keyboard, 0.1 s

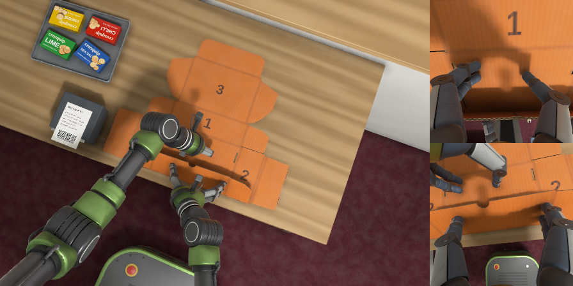R -45 1485 132, 20 81 56, 92 4 -39, 126, tips 0 -77 145, 12 74 146, -12 74 147. L -61 1509 231, 3 99 11, 89 2 -46, 71, tips 0 45 145, 12 -42 147, -12 -43 146. Base. Camera 2309, 0 99 15, 100 0 0

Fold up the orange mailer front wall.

R> d14 r14 s9 thumb 0 3 0 index 0 -3 1 middle 0 -2 0 L> a4 r6 s12
